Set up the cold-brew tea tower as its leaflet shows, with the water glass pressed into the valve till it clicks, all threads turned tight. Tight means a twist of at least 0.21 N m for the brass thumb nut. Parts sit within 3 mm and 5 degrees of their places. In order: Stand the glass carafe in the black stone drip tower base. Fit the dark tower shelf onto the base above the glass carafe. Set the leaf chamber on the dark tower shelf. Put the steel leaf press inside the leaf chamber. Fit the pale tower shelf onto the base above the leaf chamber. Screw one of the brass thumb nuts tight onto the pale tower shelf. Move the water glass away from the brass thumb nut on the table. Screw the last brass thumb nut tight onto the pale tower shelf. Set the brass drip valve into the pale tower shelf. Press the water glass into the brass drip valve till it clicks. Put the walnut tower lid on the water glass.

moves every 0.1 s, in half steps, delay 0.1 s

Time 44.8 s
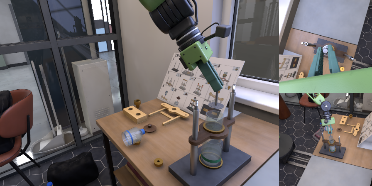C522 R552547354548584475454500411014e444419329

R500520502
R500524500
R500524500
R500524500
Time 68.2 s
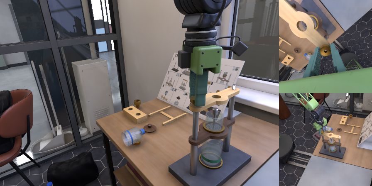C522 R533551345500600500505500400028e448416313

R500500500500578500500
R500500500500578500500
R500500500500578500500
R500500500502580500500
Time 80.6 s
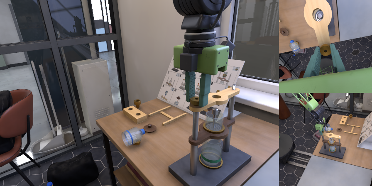C522 R533551345500600500564500423028e448416313

R502500500500420500500
R500500500500420500500
R500498500500420500500
R500498500500420500500
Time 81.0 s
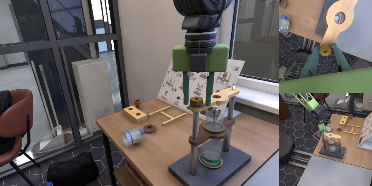C522 R533551345500600500597500474039e448416313

R500500500500422500500
R500500500500422500500
R500500500500420500500
R500500500500420500500
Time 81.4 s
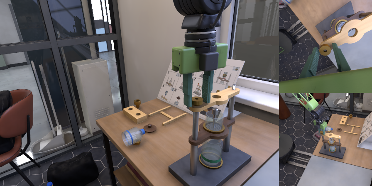C522 R533551345500600500596500527039e448416313

R500500500500420500500
R500500500500422500500
R500500500500422502500
R500500500500420502500
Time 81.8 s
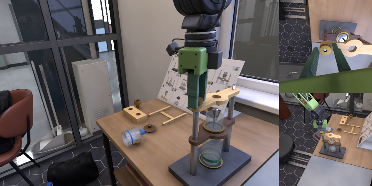C522 R533551345500600500556500583039e448416313

R500502500500420500500
R500500500500420500500
R500500500500420500500
R500500500500422500500
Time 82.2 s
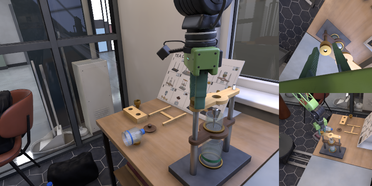C522 R533551345500600500498500600039e448416313

R500500500500422500500
R500500500500420500500
R500500500500420500500
R500498500500422500500
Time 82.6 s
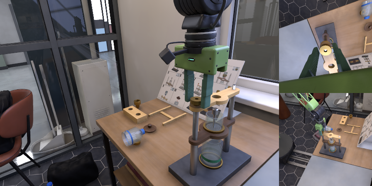C522 R533551345500600500440500580039e448416313

R500500500500422500500
R500500500500420500500
R500500500500420500500
R500500500500420500500
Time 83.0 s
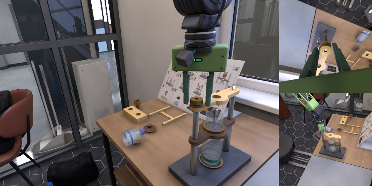C522 R533551345500600500405500531039e448416313

R500500500500420500500
R500500500500422500500
R500500500500422500500
R500500500500420502500
